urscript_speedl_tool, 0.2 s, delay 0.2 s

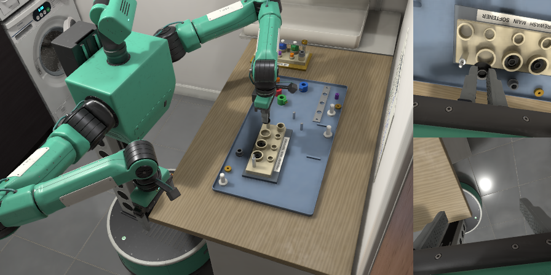R -237 915 623, 0 100 0, -50 0 -87, 110. L 93 1034 1066, 0 100 1, -37 1 -93, 14. Base. Camera 1161, -8 72 69, 99 12 0

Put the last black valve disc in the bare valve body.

speedl(in_tool([0.001, -0.002, 0.000, 0.00, 0.00, 0.00]), a=5) # right
rq_move(0) # right
speedl(in_tool([-0.003, 0.003, 0.053, 0.00, 0.00, 0.00]), a=5) # left
rq_move(255) # left
set_base([0.000, 0.000, 0.00])
